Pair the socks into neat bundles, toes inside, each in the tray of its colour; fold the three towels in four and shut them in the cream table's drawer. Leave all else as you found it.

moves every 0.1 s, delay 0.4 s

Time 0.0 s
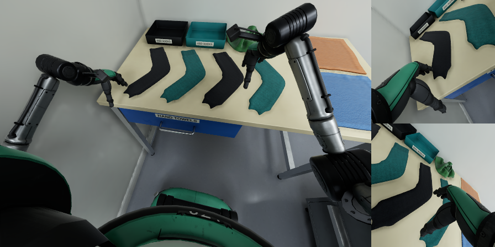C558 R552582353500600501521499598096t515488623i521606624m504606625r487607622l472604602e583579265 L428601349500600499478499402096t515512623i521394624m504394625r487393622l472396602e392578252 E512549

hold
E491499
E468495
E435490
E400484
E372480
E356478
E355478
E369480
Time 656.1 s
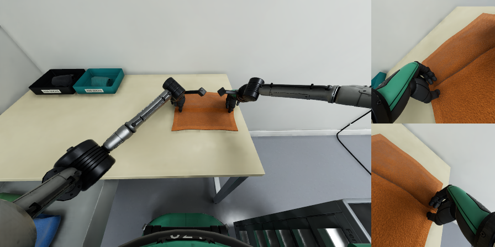C551 R555619375500600502501498600015t515530625i521560626m504561625r488560622l473562609e602537287 L494621375500600502499502400021t515473624i521436625m504439625r488440622l472438609e440581285 E500544

Rm500494499r500495500l500495500 Lt500493499i500505500m500506499r500506500l500506500
Ri499498500m500494500r500495500l500495500 Lt500492499i500506500m500507499r500506500
Rm500493499r500496500l500496500 Lt500496499i500507500m500507499
Rt501512497i499495498m500497499 Li500508499m500506499
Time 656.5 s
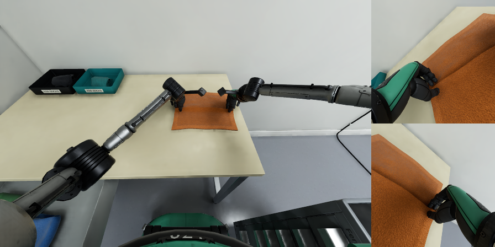C551 R555619375500600502501498600007t515532625i521553626m504556626r488554622l473556609e602537287 L494621376500600502499502400012t515469625i521440625m504443626r488446622l472445610e440581285 E500544

Rt503528490i499486494m501494496 Li500509498m500505499
Rt505542480i498479490m501490494 Lt501486496i500508497m500504498
Rt506546476i496478489m501488493 Lt503470489i499514494m501507496
Ri494480489 Lt506457479i498520490m501511493
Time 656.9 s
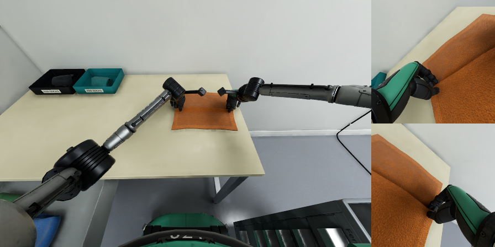C551 R555619375500600502501498600004t514532625i521550626m504551626r488548622l473550609e602536287 L494621376500600502499502400006t515467625i521444627m504448626r488452622l472451610e440581285 E500544

Rt507546475i496478488 Lt506456476i497522488m501511493
Rm504488493
Lt506458476i497523488m502511494
hold
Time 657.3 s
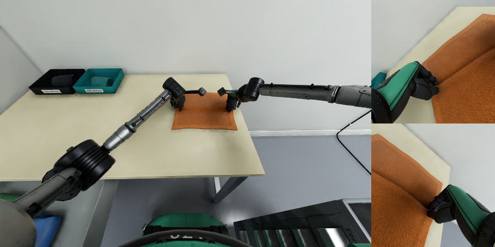C551 R555619375500600502501498600000t514533625i522547625m502550625r488547622l473549609e602537287 L494621375500600502499502400000t515466625i522450626m504451626r488453622l472451610e440581285 E500544

hold
hold
hold
hold
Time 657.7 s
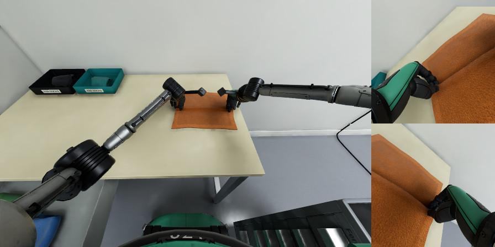C551 R555619375500600502501498600000t514535625i521549625m501550625r488547622l473549609e602537287 L494621375500600502499502400000t516463624i522449626m507451625r488453622l472451610e440581285 E500544

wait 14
R501499500e499495501 L500498501
R501494500 L499493500
R501487500 L499485500
R500480499m504488494 L499479499
R499473498 L499473498
R499470497 L498471497e494491506
R498469496 L498469496
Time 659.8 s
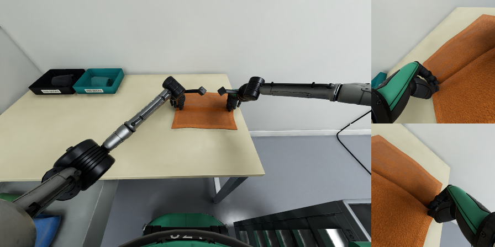C551 R555618374500600502501498600000t514535625i521549625m501550625r488547622l473549609e602535287 L494620375500600501499501400000t516463624i522449626m507451625r488453622l472451610e440581284 E500544

R498469495 L497468495
R496470493 L496469492
R495469492e505487494 L495469491
R494472490e504485494 L495472490
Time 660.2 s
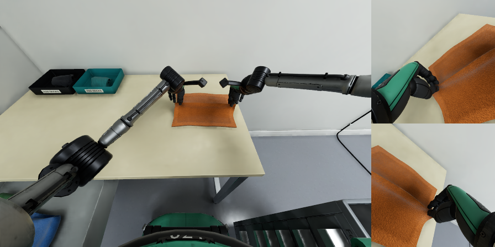C551 R555608374500600502501498600000t514535625i521549625m501550626r488547622l473549609e604531285 L493609374500600502499502400000t516463624i522449626m507451625r488453622l472451610e439579286 E500544

R494475489 L493475489500500500500
R492477487500500500500 L491478486
R490478484501500500500 L489479483501499500500
R488479481 L487479480
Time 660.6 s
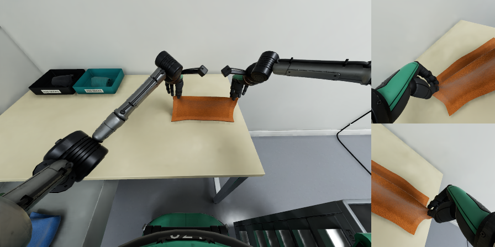C551 R553596371500600502501498600000t514535625i521549625m501550626r488547622l473549609e607527282 L492597371500600502499502400000t516463624i522449626m507451625r488453622l472451610e436576288 E500544

R486480479501499500500 L485480478501499500500
R484483477501499500500 L484483476
R484486476 L483487476501499500500
R484491476501500500500 L483491476
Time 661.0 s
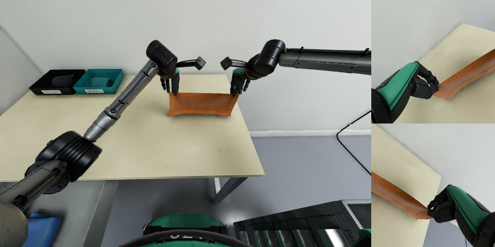C551 R550587365500600503501497600000t514535625i521549625m501550626r488547622l473549609e609523280 L488588366500600503499503400000t516463624i522449626m507451625r488453622l472451610e433576287 E500544

R484493477 L484494476501500500500
R484496477501499500500e501495499 L484496476
R484497476e498494499 L483498476501500500500
R484498476501500500500 L483498476
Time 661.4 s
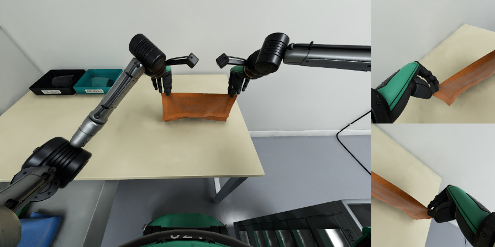C551 R544581356500600505500495600000t514535625i521549625m501550626r488547622l473549609e611521277 L482582356500600505500505400000t516463624i522449626m507451625r488453622l472451610e426578284 E500544

R483499475i496475487 L483499475
R483498475501500500500 L483498475500500500500e479502485
R483499475 L483499475501500500500
R484499477i496476487 L484499476
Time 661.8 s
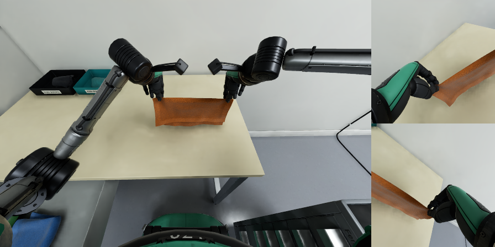C551 R537579347500600507500493600000t514535625i521549625m501550626r488547622l473549609e611519276 L476580347500600507500507400000t516463624i522449626m507451625r488453622l472451610e419580279 E500544

R486499480500500500500 L485499479
R489499484 L489499484
R492500489e496494503 L492500489500500501500
R496500494e496495502 L496500494
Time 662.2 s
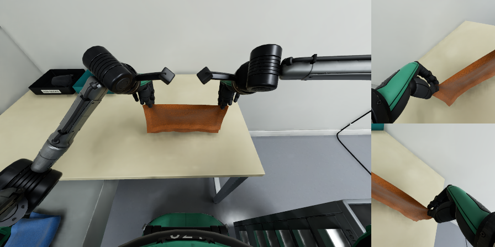C551 R531578336500600508500492600000t514535625i522549625m501550626r488547622l473549609e610518277 L469579336500600508500508400000t516463624i522449626m507451625r488453622l472451610e411582272 E500544

R499500498500500500500
L500499500
hold
hold
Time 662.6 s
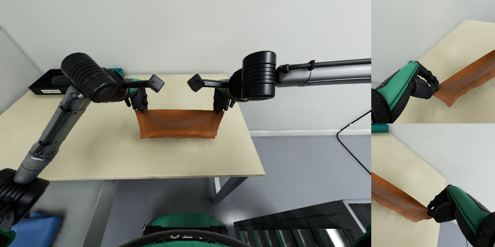C551 R527578331500600508500492600000t514535625i522549625m501550626r488547622l473549609e609517279 L465579330500600509500509400000t516463624i522449626m507451625r488453622l472451610e406582266 E500544

hold
hold
hold
hold
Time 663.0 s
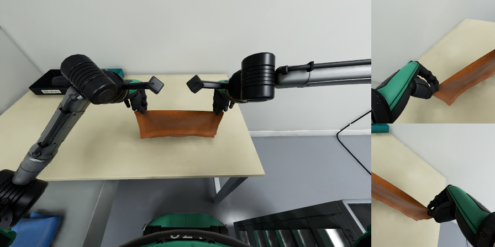C551 R526578330500600508500492600000t514535625i522549625m501550626r488547622l473549609e608516279 L465579330500600508500508400000t516463624i522449626m507451625r488453622l472451610e405582266 E500544

hold
hold
hold
hold
